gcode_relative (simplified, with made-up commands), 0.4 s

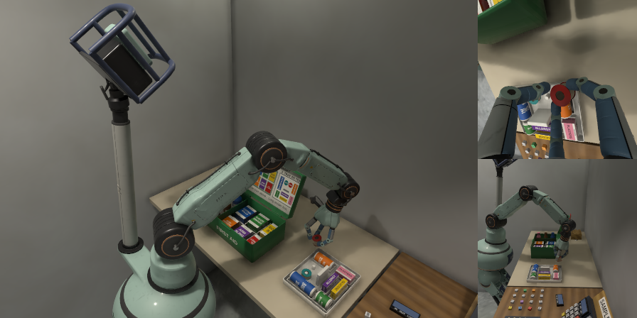R 452 -206 88, -25 17 -95, 70 -65 -31, 32, tips 0 -21 145, 24 10 146, -23 10 146. Base. Camera -334 -660 962, 57 64 -51, 75 -67 -1

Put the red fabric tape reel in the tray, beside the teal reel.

G91 G1 X-48.0 Y-30.8 Z-2.5 A9.3 B6.7 C30.9 S17.7
